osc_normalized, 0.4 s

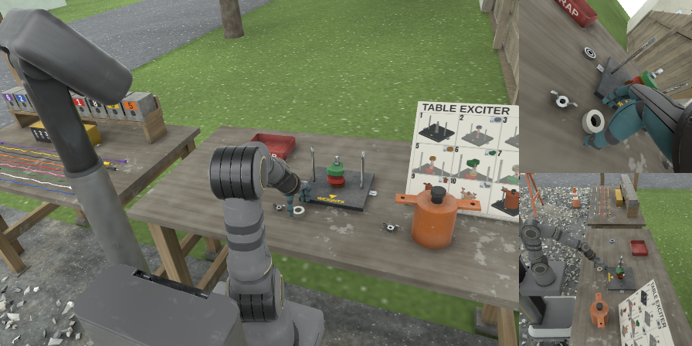R 455 57 849, 0 0 -100, 98 -21 0, 65, tips 13 1 105, 20 77 105, 5 81 105. Base. Camera -332 -270 1532, 73 41 -54, 41 -90 -13

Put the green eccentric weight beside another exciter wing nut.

[0.202, 0.003, 0.484, -0.004, -0.004, 0.106, -0.71, 0.000, 0.000, 0.000, 0.000, 0.000, 0.000, 0.000, -0.014, 0.002, 0.000, 0.000, 0.000]
